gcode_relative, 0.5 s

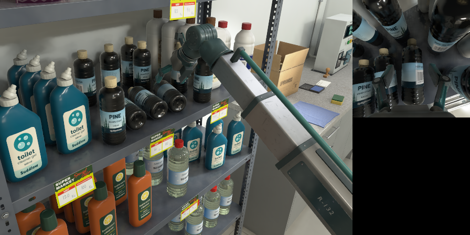R 818 -101 1356, 62 -9 -78, -36 -92 -17, 80. Base. Camera 107 663 1756, 59 -66 -46, -74 -68 3

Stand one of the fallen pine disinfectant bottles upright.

G91 G1 X3.5 Y-1.1 Z-2.5 A0.5 B1.8 C0.3 S80.0
